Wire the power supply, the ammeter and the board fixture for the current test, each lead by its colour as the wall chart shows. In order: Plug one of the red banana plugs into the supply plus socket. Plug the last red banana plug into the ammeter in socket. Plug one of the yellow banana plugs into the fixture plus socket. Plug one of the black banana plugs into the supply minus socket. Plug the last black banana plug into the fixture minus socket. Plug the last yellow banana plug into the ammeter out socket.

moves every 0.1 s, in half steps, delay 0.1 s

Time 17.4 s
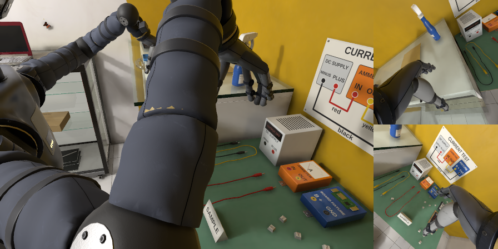C531 R525548350500600500588500548096t515488623i521606624m504606625r487607622l472604602e492543271 L476566464500600500412500452096t515512623i521394624m504394625r487393622l472396602e392552491

hold
B500500504
R500500500 B500500514
B500500528
R499500504 L497500503 B500500541
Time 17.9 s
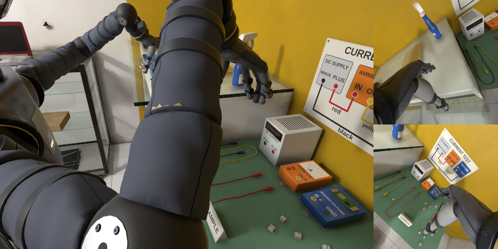C531 R525548354500600500586500550096t515488623i521606624m504606625r487607622l472604602e494543273 L473565466500600500414500450096t515512623i521394624m504394625r487393622l472396602e390552491

L495500505 B500500552
R497498505 B500500561
B500500567
L498500500 B500500571
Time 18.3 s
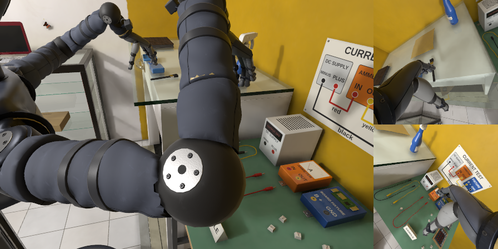C531 R523548379500600500577500564096t515488623i521606624m504606625r487607622l472604602e505543291 L452566480500600500423500436096t515512623i521394624m504394625r487393622l472396602e368552491

R500500500 B500500573
B500500572
R498500500 B500500567
B500500561
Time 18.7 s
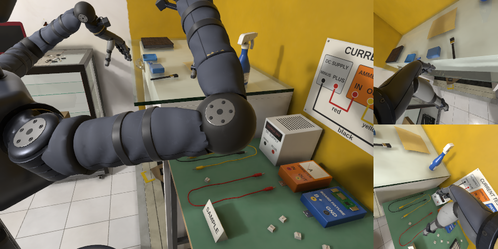C531 R514548410500600500561500580096t515488623i521606624m504606625r487607622l472604602e516543320 L422566493500600500439500420096t515512623i521394624m504394625r487393622l472396602e338553484

B500500553
B500500542
R502500498 L503498497 B500500529
R503500497 B500500516
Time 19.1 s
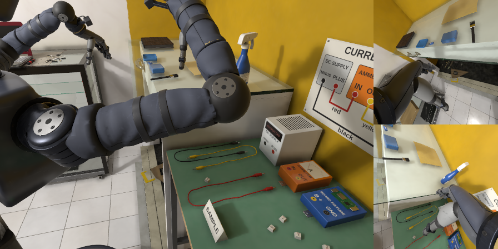C531 R504548429500600500548500588096t515488623i521606624m504606625r487607622l472604602e519542343 L401566497500600500452500412096t515512623i521394624m504394625r487393622l472396602e317553475

R505500495 L506500499
hold
hold
hold
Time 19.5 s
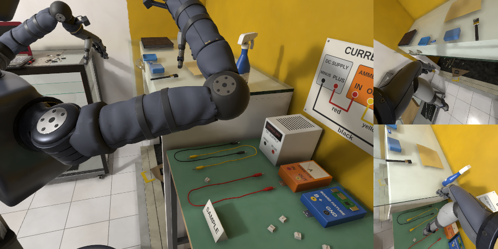C531 R503548430500600500546500589096t515488623i521606624m504606625r487607622l472604602e520543347 L399566497500600500454500411096t515512623i521394624m504394625r487393622l472396602e314552473

hold
hold
Ri499500500m500495500r500499500
Ri497500500m500471496r500482501l500495503
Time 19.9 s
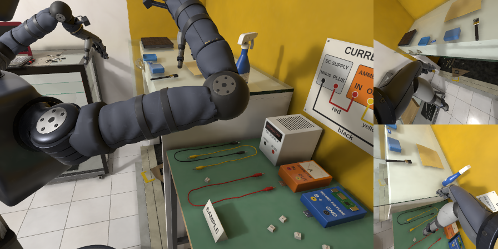C531 R503548430500600500546500589096t515488623i521606624m504606625r487607622l472604602e520543346 L399566497500600500454500411096t515512623i521394624m504394625r487393622l472396602e315552473

Ri495500500m501447477r501452490l503467506
Rm502449460r502439461l507440489
Ri497500500m502471457r502458450l507444459
Rm501491473l502473455
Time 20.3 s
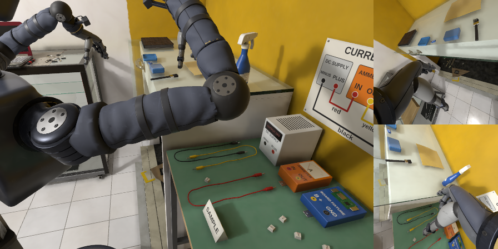C531 R503548430500600500547500589073t515488623i516604624m505548593r489546596l477553600e520543346 L399566497500600500454500411096t515512623i521394624m504394625r487393622l472396602e315552473

Rm500499490r501498482l501496474
Rm500499497l500501491
R502502500t500503501i500493502r500500495l501501496
R513516493500510502500t500511501i500485501
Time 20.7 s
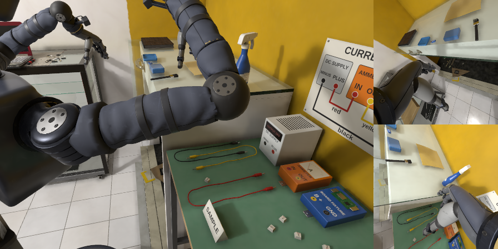C531 R503548430500600500547500589071t515488623i515605624m506544575r490540568l479538562e520543346 L399566497500600500454500411096t515512623i521394624m504394625r487393622l472396602e315552473

R528536486503522503500t500511501i500485498
R546560478506534507500t500511500i500490494
R562576472506548509500t500509496i501488483
R565580470508556509500t500511489i501489485
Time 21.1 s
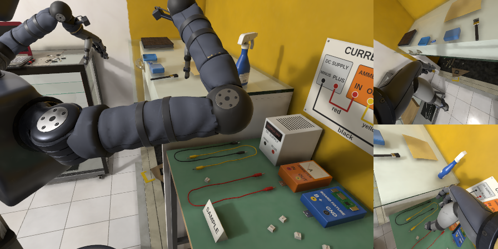C531 R511558427496600503564500577048t515502624i515586621m506543575r490540566l479539560e521547341 L399566497500600500454500411096t515512623i521394624m504394625r487393622l472396602e315552473

R560576473510558508500t500512483i501490490
R556572474511558506500t501510487i501490498
R552570474511558506500t501511493i501489500
R552568474511558504500t501510498i501495500
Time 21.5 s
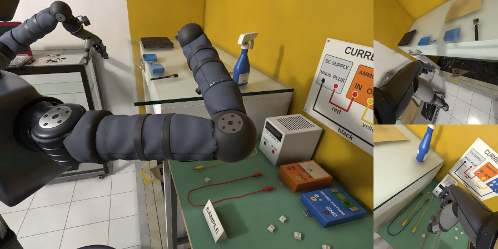C531 R524575421494599514591500542025t516517608i517570608m506543575r490540566l479539560e521555331 L399566497500600500454500411096t515512623i521394624m504394625r487393622l472396602e315552473

R552568476511558502500t501511499i501497500
R550566477513558501500t500501498i501496498m500500499l500500499
R550564477514560499500t500496500i500498500
R549564479512560499500t500501500
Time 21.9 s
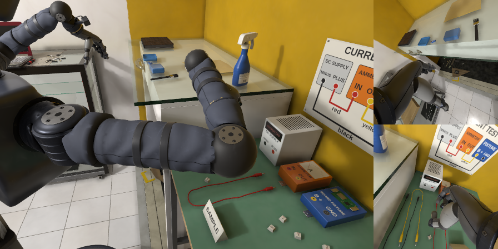C531 R536590416501597525600500498013t517525606i518564607m506543574r490540566l479539560e521560326 L399566497500600500454500411096t515512623i521394624m504394625r487393622l472396602e315552473

R549564479512558497500t500503501m500500501
R551566479511558496500t501504500e501506512
R550568477511560494500t500504498i500496498m500501500
R552568476510560492500t500502500i499500500
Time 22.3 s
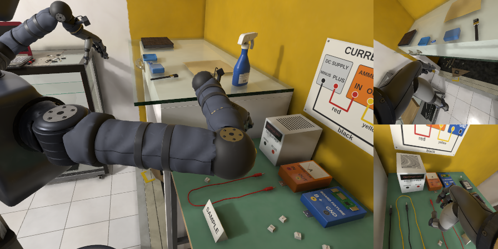C531 R548604411515594530589500454011t517527607i518565608m506543574r490540566l479539559e521563328 L399566497500600500454500411096t515512623i521394624m504394625r487393622l472396602e315552473

R552572476510558492500t500501500i500501500
R556574476510558490500
R558578475508558490500
R551586479506556490500
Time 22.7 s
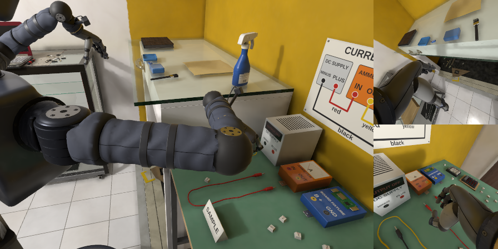C531 R561621405535590526559500419010t517529606i518565608m506544574r490540566l479539559e522567334 L399566497500600500454500411096t515512623i521394624m504394625r487393622l472396602e315552473

R540592485506550489500
R523578491504534491500
R507556496501518496500
R500528498
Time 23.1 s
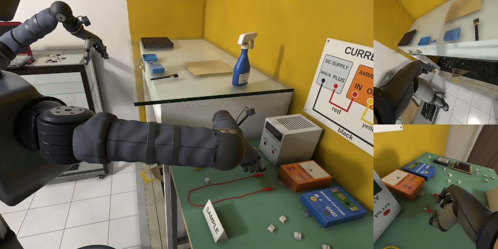C531 R569639402547587515531500405010t517529606i518565608m506544574r490540566l479539559e522574345 L399566497500600500454500411096t515512623i521394624m504394625r487393622l472396602e315552473

R498508498500502500500
hold
hold
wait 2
R500498502
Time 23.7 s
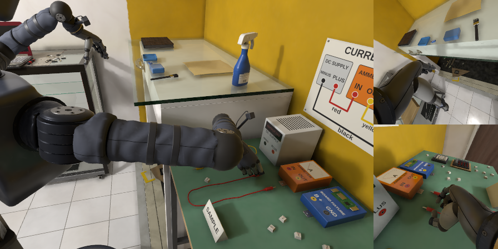C531 R569641402548587514529500404010t517529606i518565608m506544574r490540566l479539559e522576347 L399566497500600500454500411096t515512623i521394624m504394625r487393622l472396602e315552473

hold
hold
R500498500
hold
hold
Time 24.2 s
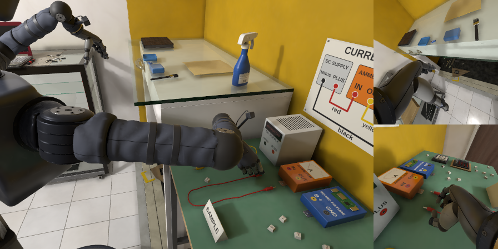C531 R569641402548587514529500404010t517529606i518565608m506544574r490540566l479539559e522575347 L399566497500600500454500411096t515512623i521394624m504394625r487393622l472396602e315552473

R506512499
R512524499
R512532499
R508532500
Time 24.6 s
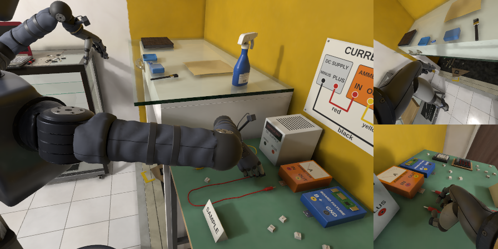C531 R570644402548587514529500404010t517529606i518565608m506544574r490540566l479539559e522576348 L399566497500600500454500411096t515512623i521394624m504394625r487393622l472396602e315552473

R502530502
R500524500502500500500
R500516498
R500510500
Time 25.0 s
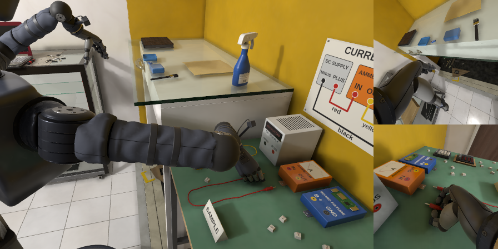C531 R571651402548587515529500404010t517529606i518565608m506544574r490540566l479539559e521579350 L399566497500600500454500411096t515512623i521394624m504394625r487393622l472396602e315552473

hold
R500504500
hold
hold
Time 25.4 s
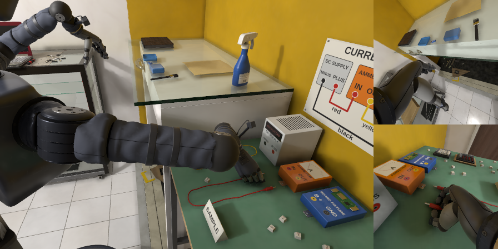C531 R571651402548586515529500404010t518529606i518565607m506544574r490540566l479539559e521579350 L399566497500600500454500411096t515512623i521394624m504394625r487393622l472396602e315552473

Rt500502501i500498501
Rt500505501i500496501
Ri500495500
Ri500495500
Rt499502500i500495500
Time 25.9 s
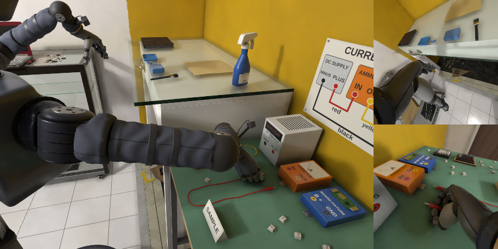C531 R571651402548586515529500404004t518533607i518561608m506544574r490540566l479539559e521579350 L399566497500600500454500411096t515512623i521394624m504394625r487393622l472396602e315552473

Ri500495501
Ri500500501
Rt499500499i500499499
Rt500502497i501497497m500500498r500501498l500500498
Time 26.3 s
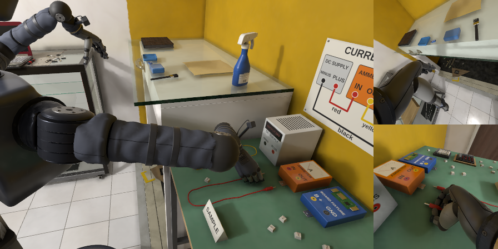C531 R571651402548586515529501404002t518534607i518558608m506544574r490540566l479539559e521579350 L399566497500600500454500411096t515512623i521394624m504394625r487393622l472396602e315552473

Rt500504497i501495497m500500497r500500497
Rt500506498i501494498m500500497r500500497l501500497
Rm500500497r500500497
Rm500500497r500500497l501501498
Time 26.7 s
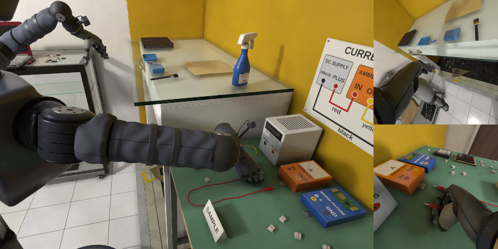C531 R571651402548586515529500404001t518535605i519557607m506544571r490540563l479540556e521580350 L399566497500600500454500411096t515512623i521394624m504394625r487393622l472396602e315552473

Ri501494498m500500497r500500497l500500498
Rm500500497r500500497l500500498
R500502500t500506497i501494497m500500497l500500498
R500488500t501511494i502489494m500500497r500501498l500501498
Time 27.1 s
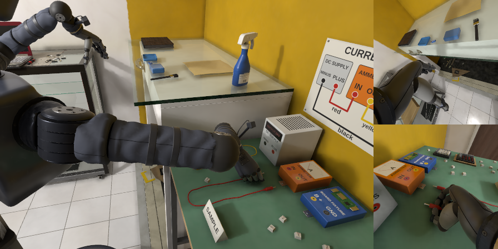C531 R571651402548586515529500404001t518535606i519556607m506544567r490540559l479540554e521580350 L399566497500600500454500411096t515512623i521394624m504394625r487393622l472396602e315552473

R498468500t502516491i503485491
R494446501504500501500t501512493i502488493m500501498r500501498l500501499
R491436504510502506500t500508496i501492496m500501498r500501498l500501498e506470480
R493446532517504511500t500507497i500493496e504474501
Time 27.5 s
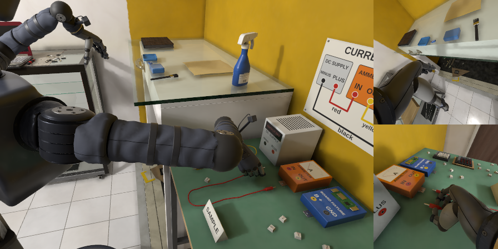C531 R570643403547587517529503404001t518535606i521556608m506545564r490541557l478541552e522577347 L399566497500600500454500411096t515512623i521394624m504394625r487393622l472396602e315552473

R498466566521504514500t501507497r499501499
R513488577521502514500r499502500
R529504567521502510500
R536510543514502507500t501509495i502491495r500501500
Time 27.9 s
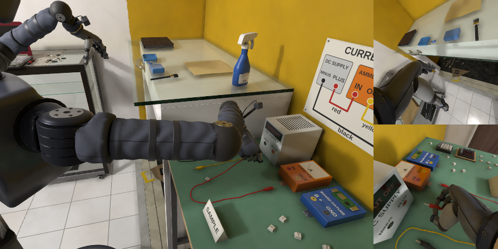C531 R571637417539587529525520405001t518535606i519556607m506545563r490543556l478542551e522574352 L399566497500600500454500411096t515512623i521394624m504394625r487393622l472396602e315553473

R537510521507500503500t501511494i502490494
R533508509t502513493i503488493
R528506506
R517504504t501508496i502493496r500500499
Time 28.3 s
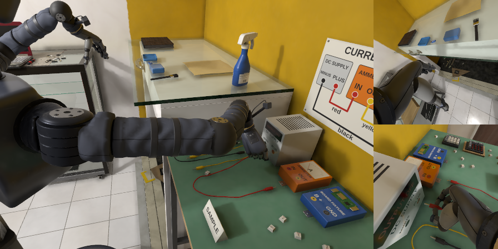C531 R579639421537587533524525406001t518535606i519556607m506545563r490543556l478542550e520575359 L399566497500600500454500411096t515512623i521394624m504394625r487393622l472396602e315553474

Rt501507497
hold
R500500498
hold
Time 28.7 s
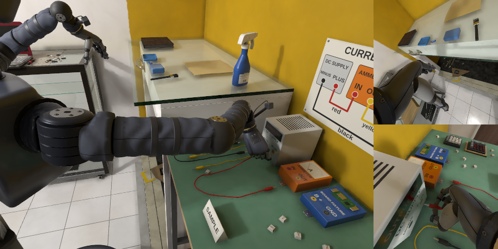C531 R581639422538587533524525406001t518535606i520556608m506545563r490543555l478542550e520576361 L399566497500600500454500411096t515512623i521394624m504394625r487393622l472396602e315553474

R500500500500502502500
R502502500499510504500
R506502501499514504500
R507500503499510504500
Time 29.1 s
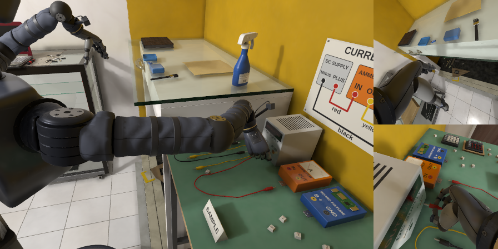C531 R581640422537587531519525405001t518535606i520556608m506545563r490543555l478542550e520576363 L399566497500600500454500411096t515512623i521394624m504394625r487393622l472396602e315553473

R508500500
R511500502
R511500502
hold
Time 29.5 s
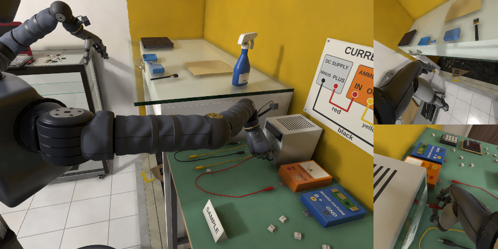C531 R583640422537588530516525405001t518535606i520556608m506545563r490543555l478542550e519576367 L399566497500600500454500411096t515512623i521394624m504394625r487393622l472396602e315553473

hold
hold
R502498500
R506498501
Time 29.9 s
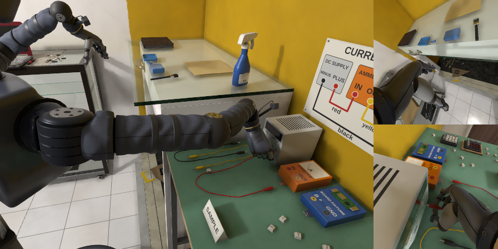C531 R584640422537588530516525405001t518535606i520556608m506545563r490543555l478542550e518576367 L399566497500600500454500411096t515512623i521394624m504394625r487393622l472396602e315553473

R511500504
R513500505t502508496i500493496
R513500505t503510495i501491495
Rt503511494i501490494
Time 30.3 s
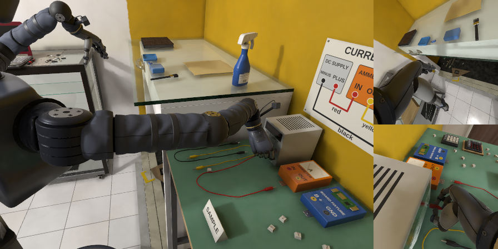C531 R585639423537588530516525405001t517535606i519556607m506545563r490543555l478542550e518577370 L399566497500600500454500411096t515512623i521394624m504394625r487393622l472396602e315553473

Rt503513493i502488493
Rt503514492i502487492
Rt503516491i503486491
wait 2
R510502500500502500500t503517491i503484490
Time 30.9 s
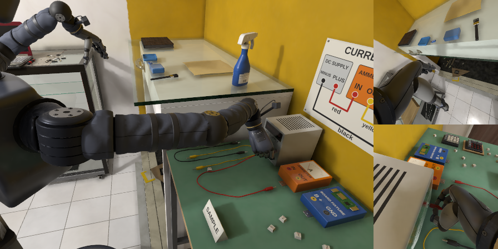C531 R586639423537588530516525405000t518535606i519556607m506545563r490543555l478542550e517577371 L399566497500600500454500411096t515512623i521394624m504394625r487393622l472396602e315553473

R515502501500504500500
R517502502500504500500
R517504504500504500500
R517504502
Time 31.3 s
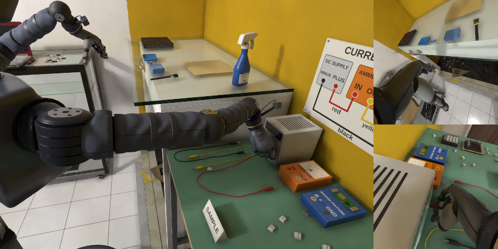C531 R586639424538588529514525404000t516536605i519557608m506545563r490543555l478542550e516577373 L398565497500600500454500411096t515512623i521394624m504394625r487393622l472396602e315553473

hold
hold
hold
R502502500
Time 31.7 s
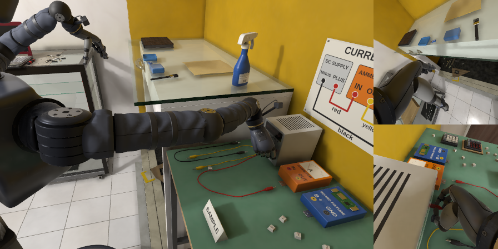C531 R587640424538588528513525404000t516536605i519557608m506545563r490543555l478542550e515577375 L398565497500600500454500411096t515512623i521394624m504394625r487393622l472396602e315553473

R495502497
R493502497500500502500
R493502497
R493502497
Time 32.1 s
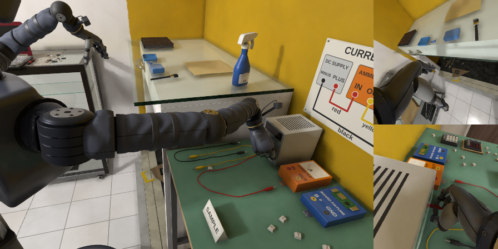C531 R587640424538588529513526404000t518535606i519556608m506545563r490543555l478542550e516577373 L399566497500600500454500411096t515512623i521394624m504394625r487393622l472396602e315553474

Rt504517489i503484489
hold
hold
R495500497t501509495i501492495
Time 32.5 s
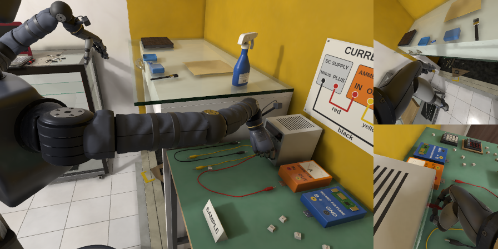C531 R587640424538588529513526404001t519535606i519556607m506545563r490543555l478542550e517577373 L399566497500600500454500411096t515512623i521394624m504394625r487393622l472396602e315553474

R495498497t499500500i501500500
Rt500499500i501502500
R495498497t500497501i500503500
R495498497t500496500i499503499
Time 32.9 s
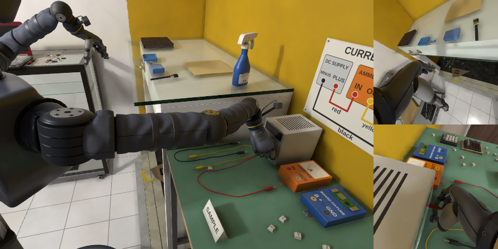C531 R586640423537588529513526404002t518534606i519557608m506545563r490543555l478542550e517577372 L399566497500600500454500411096t515512623i521394624m504394625r487393622l472396602e315553474

R498496498t500494501i499507500m500499503r500499502l500499501
R495486497t499496500i499506500m500499506r500498506l500499503
R490476492t499499499m500500506r500499504l501498506
R483462485502496500500t499501499m500500506r500497504l501499504
